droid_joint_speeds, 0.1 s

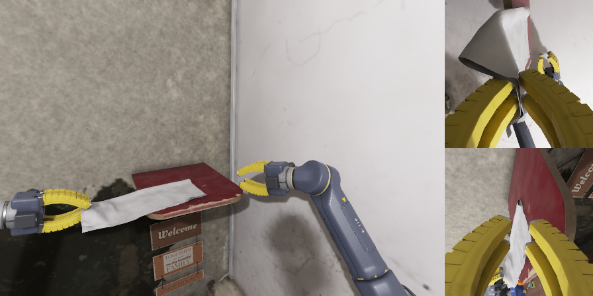R joints 56 23 -18 95 -136 76 56, 777 -139 1271, 67 71 -21, -14 -16 -98, 18. L joints 49 50 -21 92 -85 71 27, 684 304 1238, 46 -87 -17, 8 -15 99, 1. Camera 113 -9 1536, 97 -9 -24, -9 -100 0

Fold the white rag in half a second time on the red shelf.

[0.00, 0.00, 0.00, 0.00, 0.00, 0.00, 0.00, 0.84, 0.00, 0.00, 0.00, 0.00, 0.00, 0.00, 0.00, 0.99]
